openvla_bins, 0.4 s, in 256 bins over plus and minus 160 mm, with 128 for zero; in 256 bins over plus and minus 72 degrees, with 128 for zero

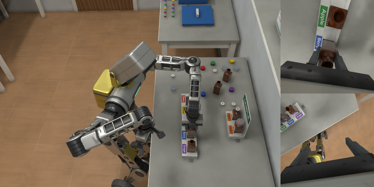R 29 222 1310, 8 64 76, -38 73 -57, 110. L 287 203 1611, 7 64 76, 99 1 -11, 40. Base. Camera 1469, -8 -64 -76

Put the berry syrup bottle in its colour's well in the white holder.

128 128 128 128 128 128 255 128 131 132 128 128 128 3 128 128 128
